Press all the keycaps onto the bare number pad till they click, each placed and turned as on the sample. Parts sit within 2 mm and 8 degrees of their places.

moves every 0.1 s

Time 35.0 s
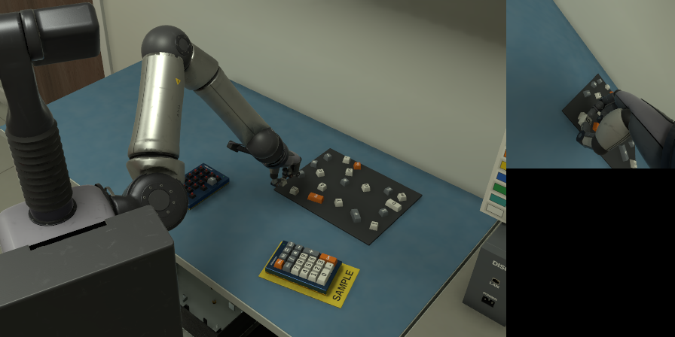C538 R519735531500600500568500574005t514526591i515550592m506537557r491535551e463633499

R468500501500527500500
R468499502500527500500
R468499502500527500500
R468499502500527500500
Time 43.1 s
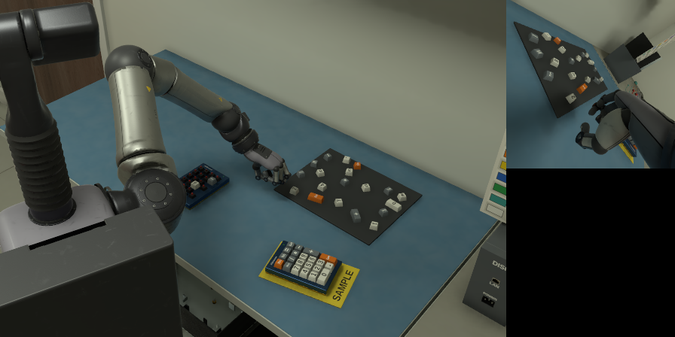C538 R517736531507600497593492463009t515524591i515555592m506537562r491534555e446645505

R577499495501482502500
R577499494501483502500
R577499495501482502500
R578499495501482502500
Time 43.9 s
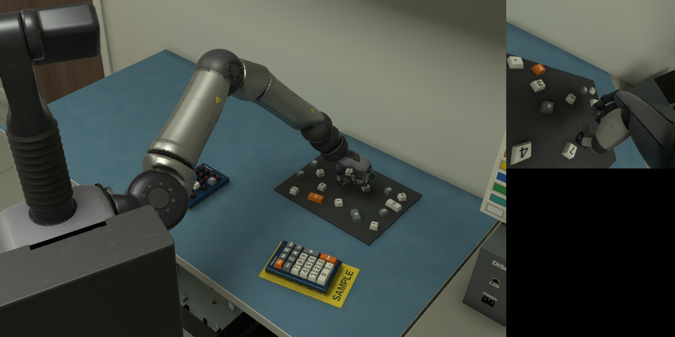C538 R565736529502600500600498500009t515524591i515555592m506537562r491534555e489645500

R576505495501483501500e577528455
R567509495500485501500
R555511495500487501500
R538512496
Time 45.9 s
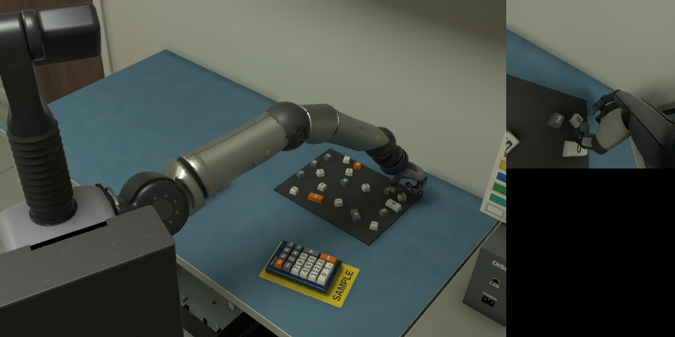C538 R594741528500600501598500522009t515524591i515555592m506537562r491534555e516662483

R496509505
R496512505
R497512503
hold
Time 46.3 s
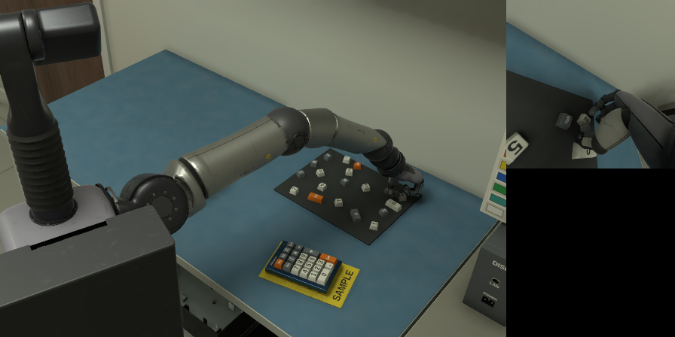C538 R593745530500600500598500521009t515524591i515555592m506537562r491534555e517665484

hold
hold
Rt500503500i500496500
Rt500504500i500495500
Ri500495500
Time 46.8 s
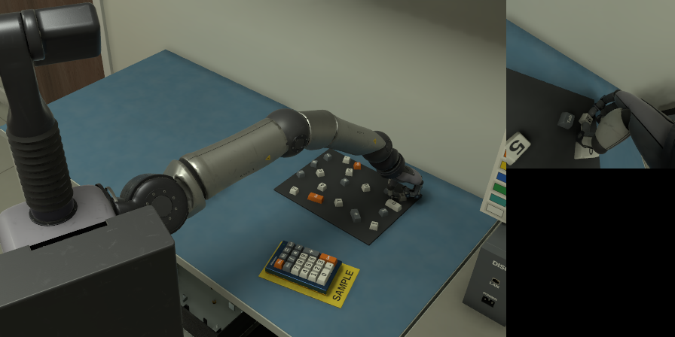C538 R593746530500600500598500521006t515526591i515552592m506537562r491534555e517666484

R499499499t500503500
Rt500500499i500498499
R499500499m500500498r500500498
R499499499t500502498i501496498m500500497
R499496500r500500497
R498492500m500500498
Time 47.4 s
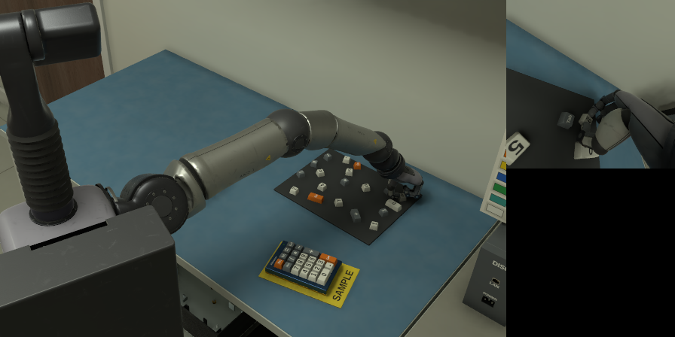C538 R593746530500600500598500521005t514526590i515550592m506537559r491534553e517666484

R495486501501499499500m500500498r500501498
R491480501501497498500i500497499
R483477501501492497500
R475476501501488495500
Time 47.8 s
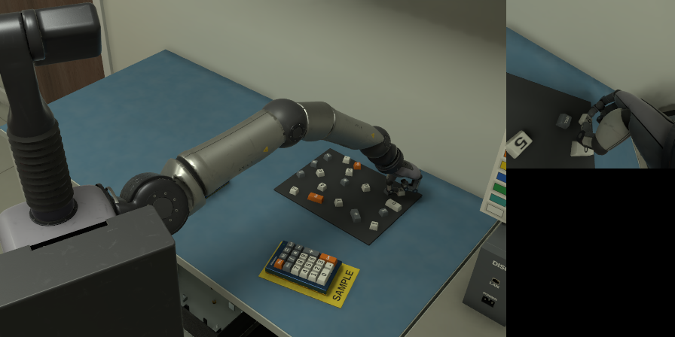C538 R591741530501600501597499524005t514526590i515550592m506537557r491535551e515660485

R465479501502483494500
R458484501502479493500
R454489501503477493500
R452494502503476493500
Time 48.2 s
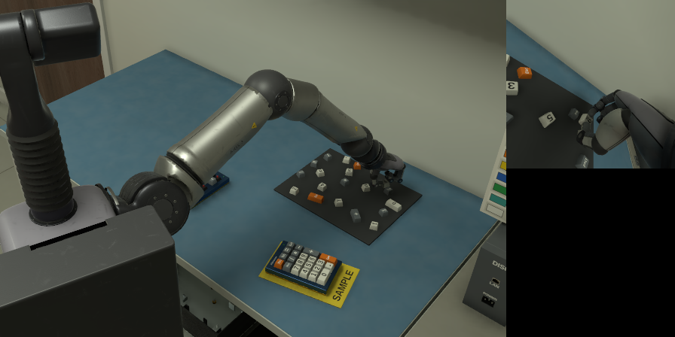C538 R580736531508600504590491543005t514526590i515550592m506537557r491535551e507646487

R451497502504476494500
R451499503504475494500
R451500503504475495500e481486506
R451500503504475496500e484488504
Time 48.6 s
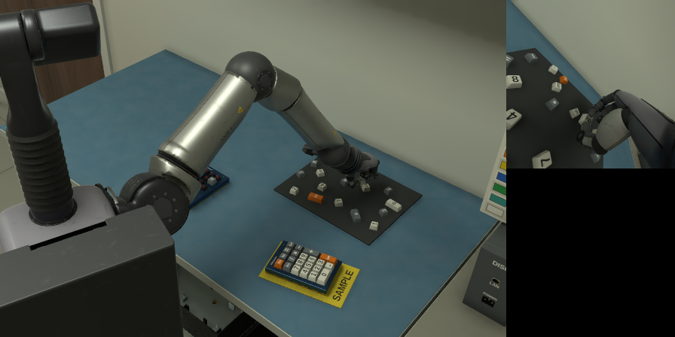C538 R565735532513599511575483564005t514526590i515550592m506537557r491535551e499639490

R452500503504475497500
R452499503504476498500
R452499503503476499500
R452499503502475499500
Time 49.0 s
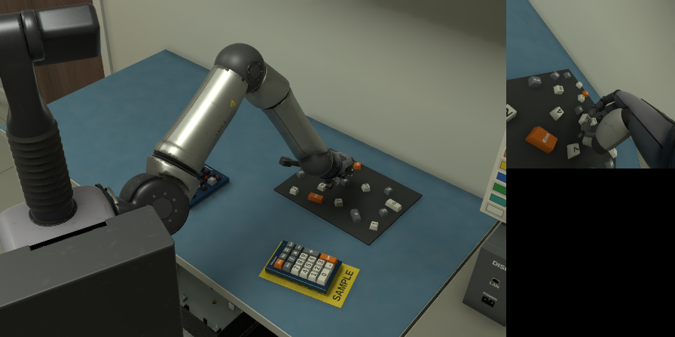C538 R551735533513598518555478581005t514526590i515550592m506537557r491535551e495636490

R452499503502475499500
R453500503502475500500
R453499504501475500500
R453500504500475501500
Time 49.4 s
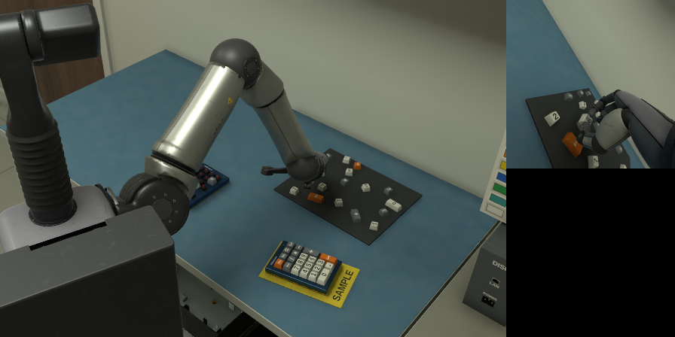C538 R536735534508597523531476592005t514526590i515550592m506537557r491535551e494634489

R453499504500475500500
R453499504499475501500
R453499504499476500500
R453499504498476501500
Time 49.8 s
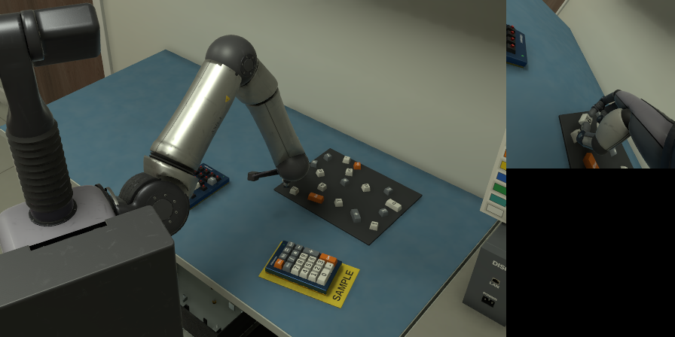C538 R521735535502597523506477597005t514526590i515550592m506537557r491535551e492632489

R453499504497476500500
R453499504496475500500
R453500504496475500500
R453500504495475499500
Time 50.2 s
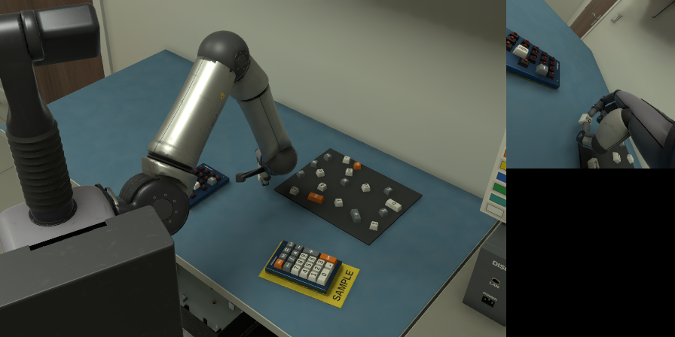C538 R507735536496598520480480596005t514526590i515550592m506537557r491535551e488630490

R453499504495475499500
R453499505494475498500
R452499505494475497500
R452499505493475496500e478496507
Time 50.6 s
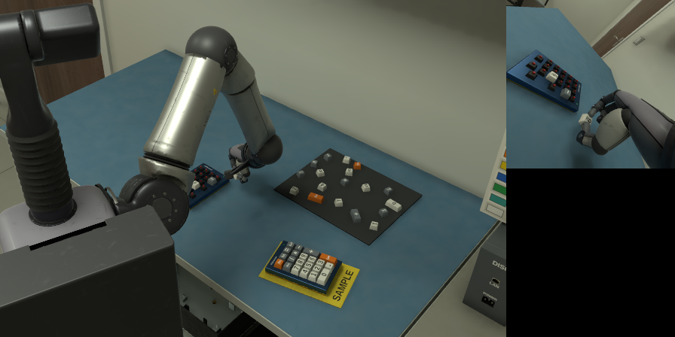C538 R492735538494599512455486588005t514526590i515550592m506537557r491535551e483629492

R452499505493475496500
R453499504493476495500
R459502504494479495500
R465505503495483496500
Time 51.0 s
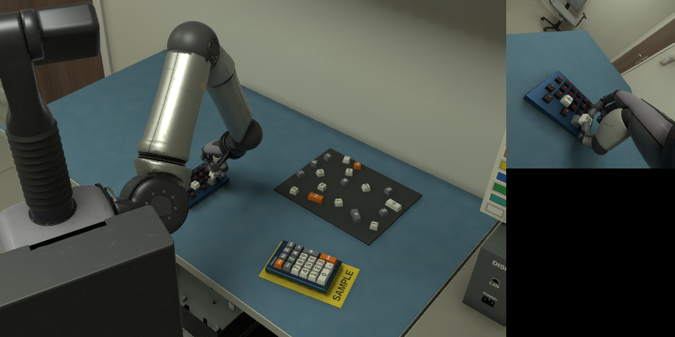C538 R478735539497600504434495575005t514526590i515550592m506537557r491535551e475628494

R475506502496488497500
R484505501497492498500
R492504500
hold
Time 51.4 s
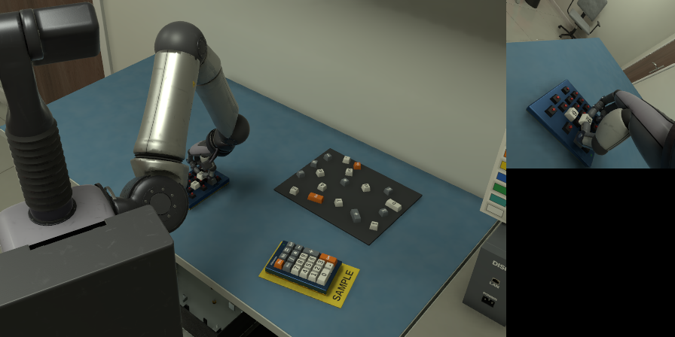C538 R472737539500600500426500567005t514526590i515550592m506537557r491535551e470629496

hold
hold
hold
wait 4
R500502499t501502500
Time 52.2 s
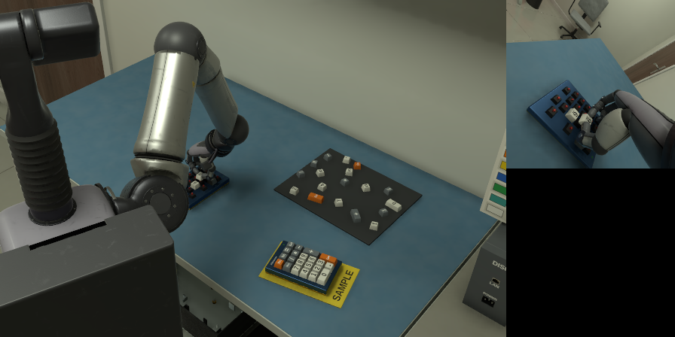C538 R472737539500600500425500566005t514526590i515550592m506537557r491535551e470629496

R499504500500501500500
R499507500t501501500m500500501
R499508500i500498499r500500501
R499508499
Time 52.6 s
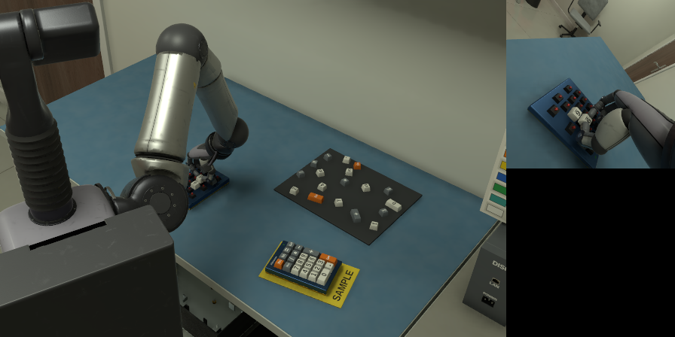C538 R472740539500600500426500567005t515525591i515550592m506537558r491535551e470631497

R499507499i500499499
Rt500501500i500499500
Rt500499500i500501500r500500499
Rt500497500i500502500
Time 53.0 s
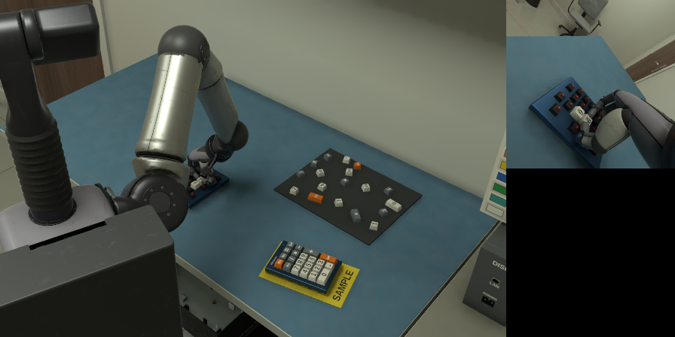C538 R471741539500600500426500567006t515525591i515550592m506537558r491535552e471632498

Rt500497500i500503500
hold
R500499500t500501500
R501495501t500501500i499502501
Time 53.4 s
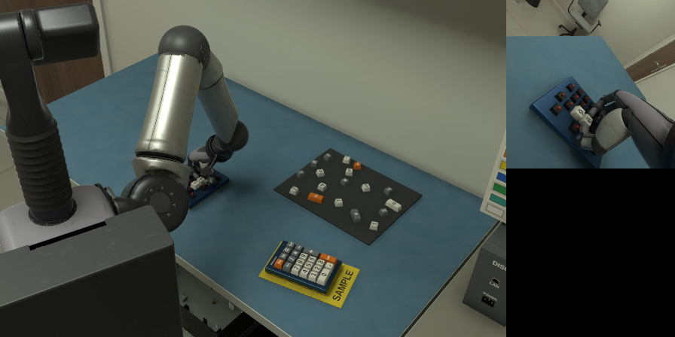C538 R472741539500600500426500567009t515523591i515552591m506537558r491535551e471632498

R502491502i499502501
R501491502i499502500
R500493501m500500501r500499502
Rm500500503r500499503
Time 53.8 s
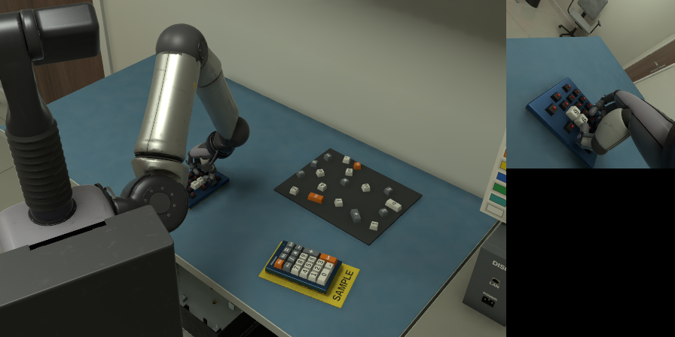C538 R472739540500600500426500567009t515524591i515554592m506537559r491534552e470631497

Rr500499503
Rm500500503r500500503
Rt499501500
R499499500501500501500
R494499502506500505500
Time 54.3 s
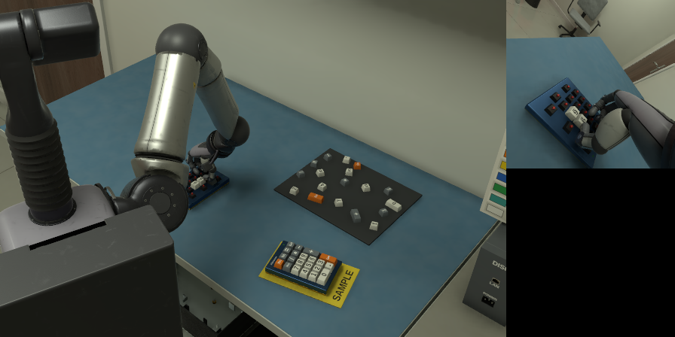C538 R472739540499600500426499567009t514524591i514555592m506536562r491534555e470631497

R489500505510500510500
R489503504510500510500
R493506503
R497510500
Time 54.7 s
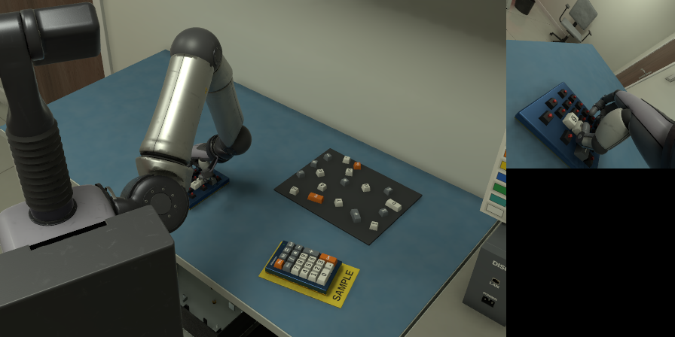C538 R469739542490599509426486566008t514525590i514555592m506537562r491534555e476632497

R499513499e511511504
R500513499
R500512500t501498502
Rt502498502
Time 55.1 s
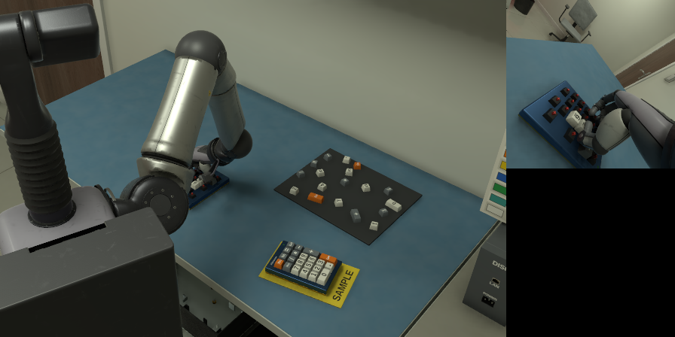C538 R469741541490599510426486566006t514527587i514555592m506537562r491534555e479634497

Rt502496504
hold
Rt502495506
R498507501
R498499500t502494507
R501490500500501500500t502494507
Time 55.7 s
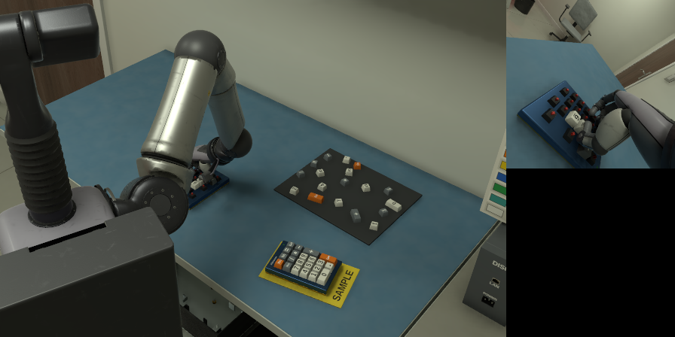C538 R469740541490599510426486566007t514526589i514555592m506537562r491534555e478634497

R511485497499504500500t502493507
R524484494499507499500
R543487489499511499500t500498501
R559492486498514498500t499503498
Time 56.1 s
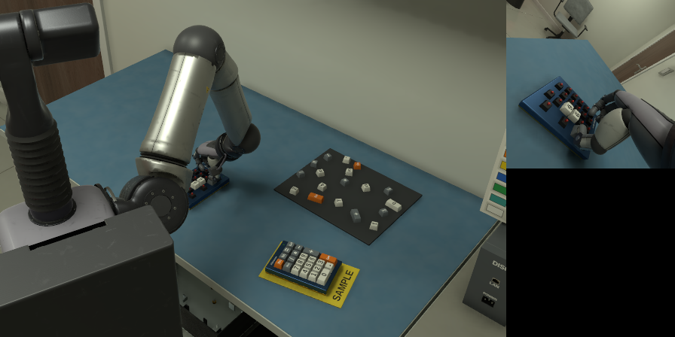C538 R477736540492599509432487572013t516520594i514555592m506537562r491534555e478630495

R570497485498517498500t499504497
R575499485497518498500t499503497
R576499484497519498500e524508495
R576499483497519498500
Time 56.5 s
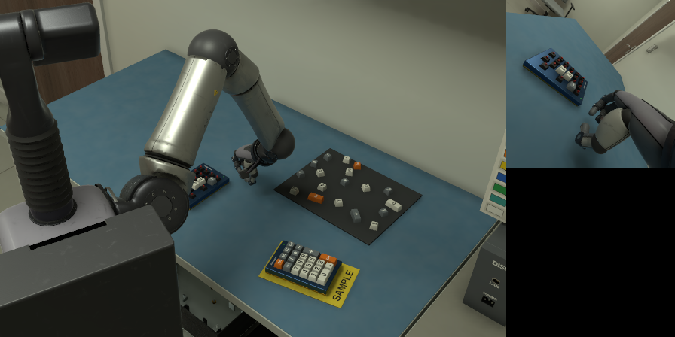C538 R501736536495600508446491584009t515524591i514555592m506537562r491534555e484631493

R576499483497519498500
R576499483497518498500
R576499484497518498500
R576500484497519498500
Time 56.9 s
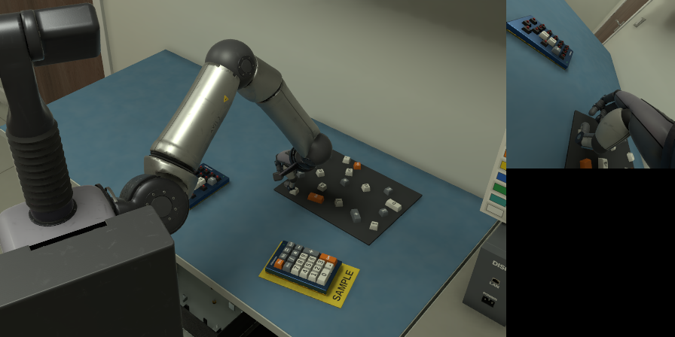C538 R525736531497600505464494593009t515524590i514555592m506537562r491534555e492636493

R576502484496519498500e528524497
R575505484496518498500e530527495
R566508486497516498500
R554511488498513499500
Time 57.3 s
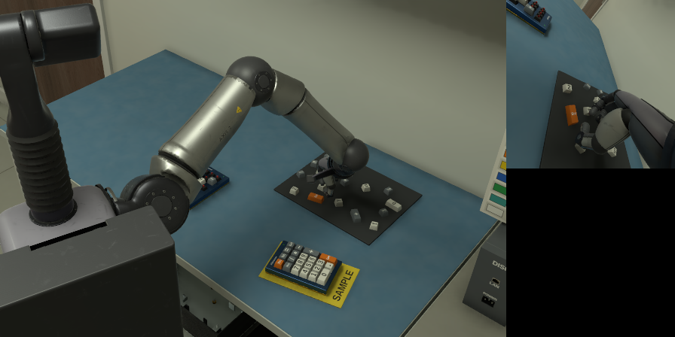C538 R548738527499600501482499598009t515524590i514555592m506537562r491534555e500643492

R538511491499510499500
R524510495499506499500
R512507497
R505504499
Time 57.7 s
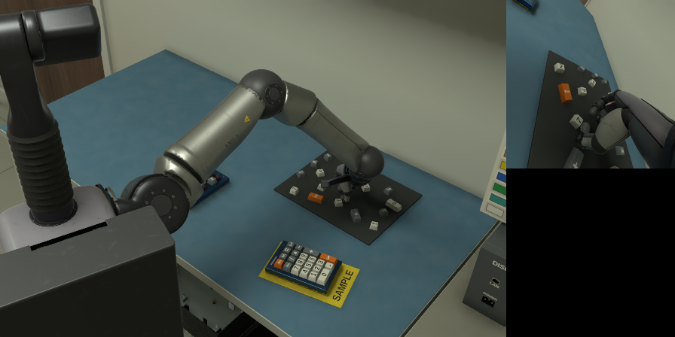C538 R556741525500600500489500599009t515524590i514555592m506537562r491534555e505649491

R501502499500501500500
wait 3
R499499500
hold
hold
R499499501
hold
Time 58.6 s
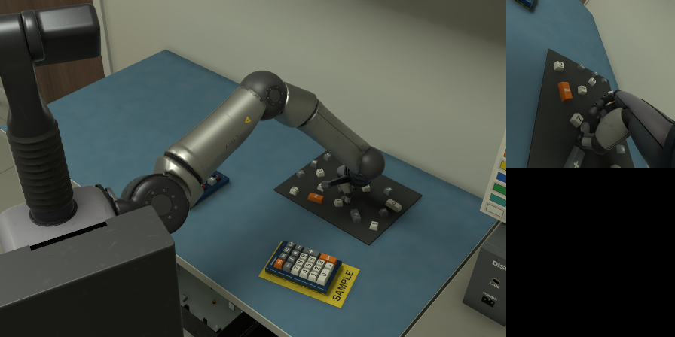C538 R556741525500600500489500599009t515524590i514555592m506537562r491534555e506650491

hold
hold
R496504499
R493509499
R493513499
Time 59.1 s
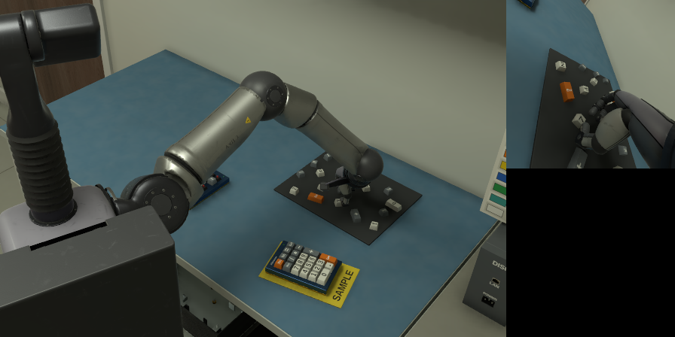C538 R555743525500600500489500599009t515524590i514555592m506537562r491534555e506650491

R495512500
hold
R499504500500500499500
hold
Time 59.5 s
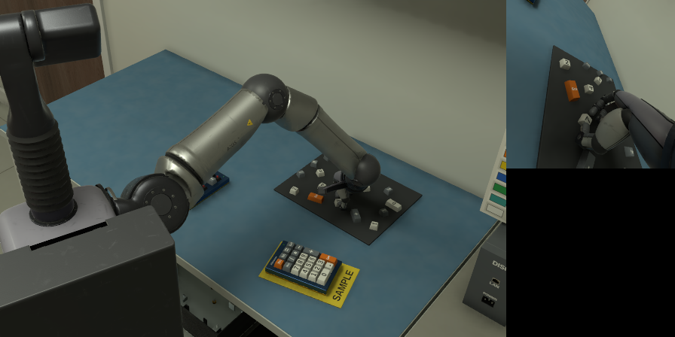C538 R555746525500600500489500599009t515524590i514555592m506537562r491534555e507652491

Rt500503500i501496500
Rt500504500i501495500
Ri501495500
R499499499
Rt500500499i500498499r500500499
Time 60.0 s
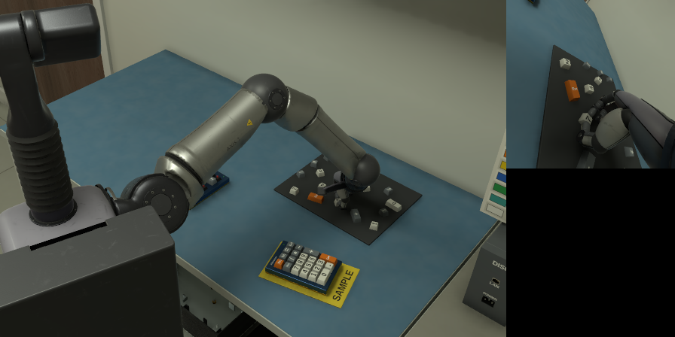C538 R555746525500600500489500599005t515526591i515551592m506537562r491534555e507652491

Ri500498498m500500498r500500498
Rt500502498i500496498m500500497
R499496500r500500498
R498492500t500503499m500500497r500500498
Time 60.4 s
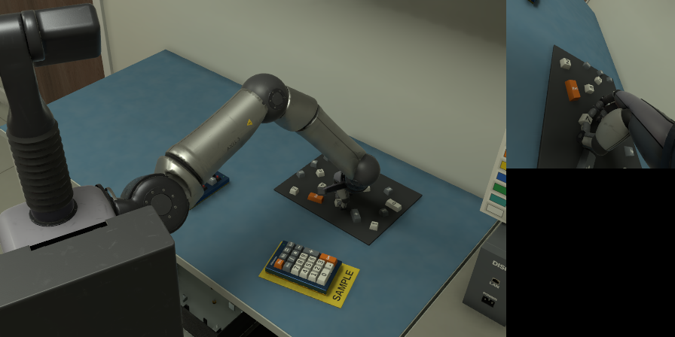C538 R555745525500600500489500599005t515526590i515550592m506537559r491534553e507651491

R496485500500502500500r500500498
R493481501500504500500r500501498
R488477502500508500500
R482477504500513500500
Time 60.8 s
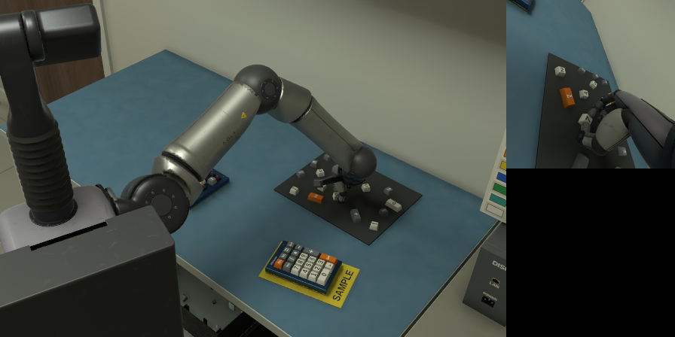C538 R552740526500600500494500600005t514526590i515550592m506537558r491535551e503647492

R475480506500519500500e473469503
R469484507500523500500
R466490507500525500500
R465494507500526500500
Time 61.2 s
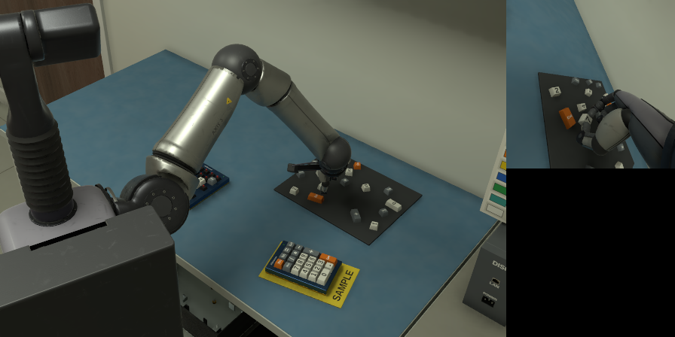C538 R544735528500600501518499598005t514526590i515550592m506537558r491535551e494638492

R464497507500526500500
R464499507499526500500
R464500507499527500500
R464500507499527501500
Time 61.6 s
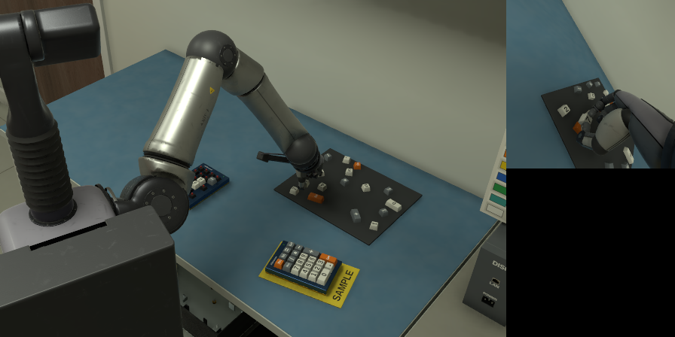C538 R533735530501600500546500589005t514526590i515550592m506537558r491535551e484632494

R463500507500527501500
R464500506500526500500
R464500506500526500500
R464500507500527500500
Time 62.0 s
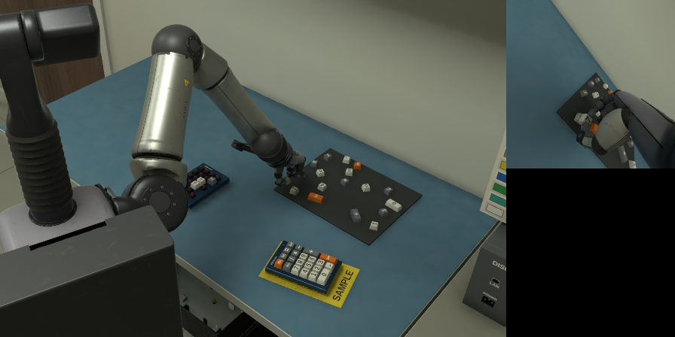C538 R522735532500600500569500572005t514526590i515550592m506537558r491535551e468631498

R464500507500527500500
R464500507500527500500
R464500507500526500500
R464500507500526500500
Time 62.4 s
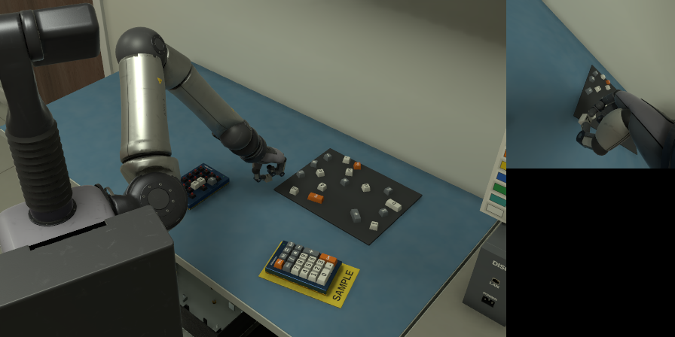C538 R511735535500600500587500550005t514526590i515550592m506537558r491535551e452633499

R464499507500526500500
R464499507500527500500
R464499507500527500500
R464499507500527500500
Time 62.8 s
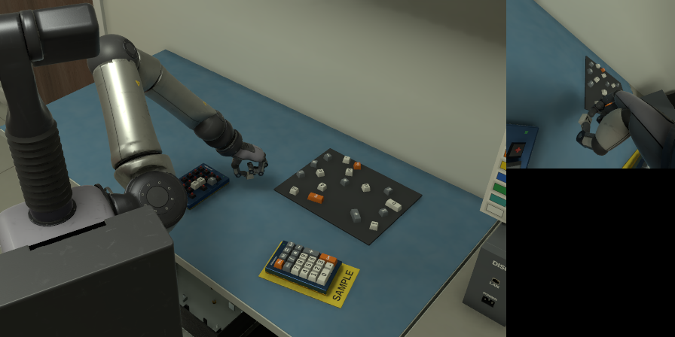C538 R500735537500600500597500523005t514526590i515550592m506537558r491535551e439636498

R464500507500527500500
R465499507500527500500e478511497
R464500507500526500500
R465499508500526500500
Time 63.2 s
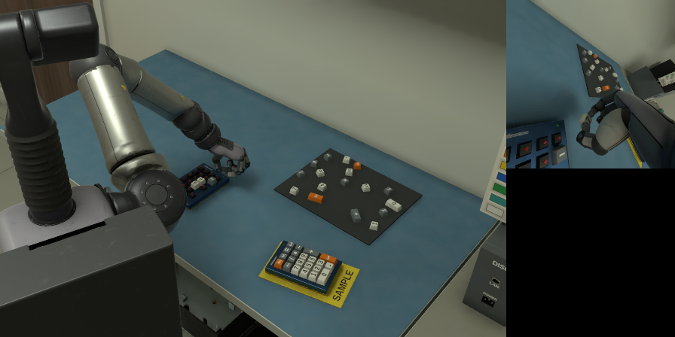C538 R489735539500600501600500494005t514526590i515550592m506537558r491535551e431640496

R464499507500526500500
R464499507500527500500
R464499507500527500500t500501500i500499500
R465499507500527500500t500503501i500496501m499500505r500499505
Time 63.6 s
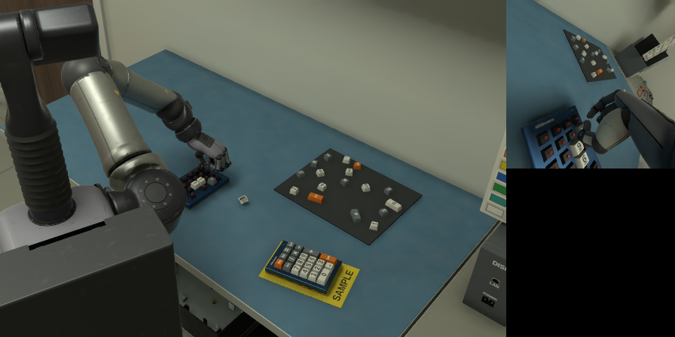C538 R478735542501600500594500466001t515528590i516547591m506537558r491535551e427644496

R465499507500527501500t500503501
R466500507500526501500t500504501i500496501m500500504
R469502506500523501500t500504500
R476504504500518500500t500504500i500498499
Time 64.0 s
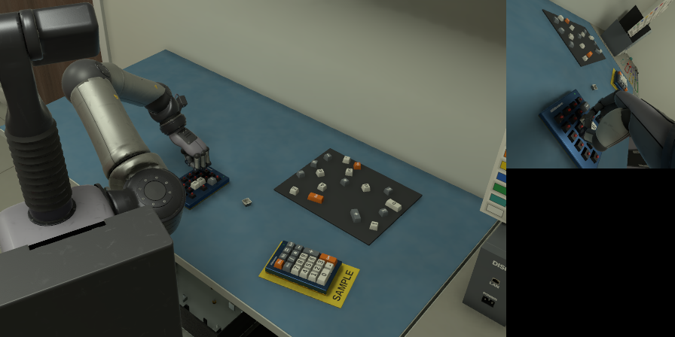C538 R468736544500600500581500442000t515533591i516543592m505536562r491534556e426649498

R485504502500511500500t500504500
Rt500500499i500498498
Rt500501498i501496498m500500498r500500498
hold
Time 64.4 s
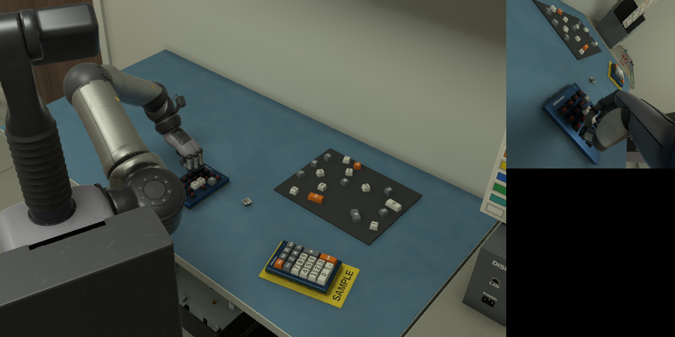C538 R465737544500600500577500436000t514533590i516542591m506536561r491534555e426652499

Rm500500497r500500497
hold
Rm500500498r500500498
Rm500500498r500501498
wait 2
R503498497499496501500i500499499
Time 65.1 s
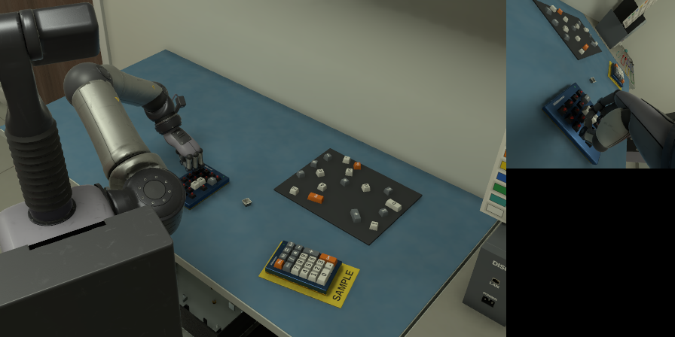C538 R465737544500600500577500436000t514533590i517542591m506536558r491535551e426651499

R508496494498492502500t500497500i499505500m500500502r500499502
R515496490495485503500t500492501i498512501m500500504r500499504
R520497487493480504500t500489502i498514501m500500502
R523498485492477504500i499510500m500500502
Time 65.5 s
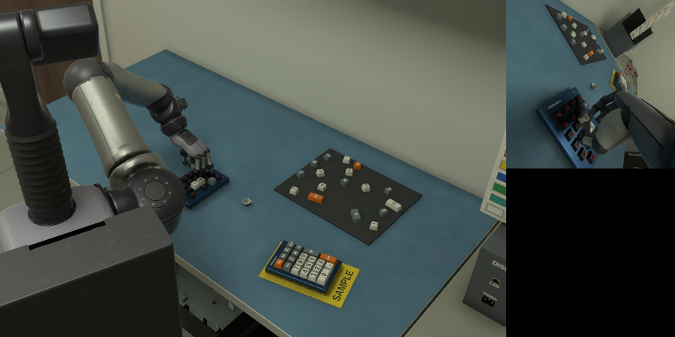C538 R470736542497600495586500449008t514525591i515554592m506536560r491534555e426649498

R524499485491475505500t500496500m500500502r500500501
R525499484491475504500
R525499484491475503500
R524499484491475502500
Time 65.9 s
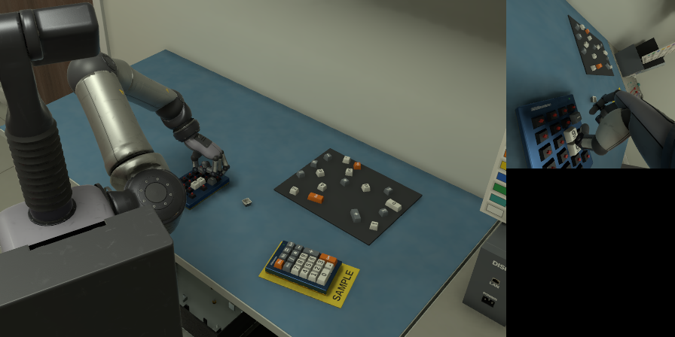C538 R478736537496599484596500474011t514523591i515556591m506536562r491534555e429645498

R524499484490474502500
R524500484490474501500
R524500484490474501500
R524500484490475500500
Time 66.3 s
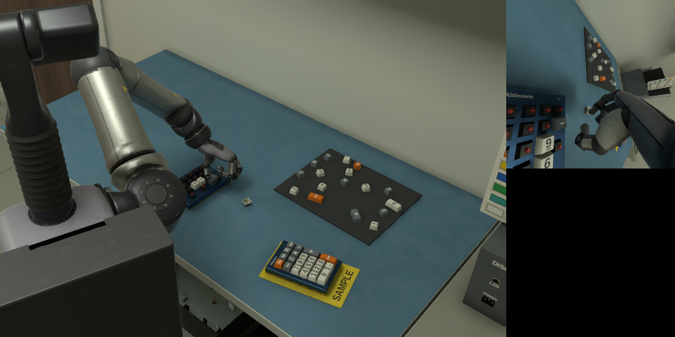C538 R486736532500596473600500501011t514523591i515556591m506536562r491534555e431642497

R523499484490475499500
R523499484490475498500
R523499484490475498500
R522499484490474497500
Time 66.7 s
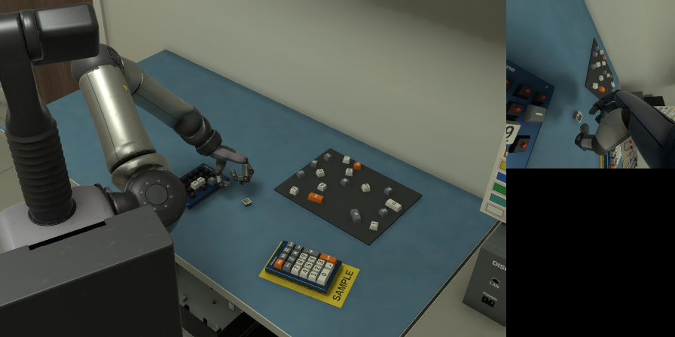C538 R494736527511593464596500528011t514523591i515556591m506536562r491534555e432640497

R522500484490475497500
R519500486492478496500
R516501488494482497500
R511509491496487497500
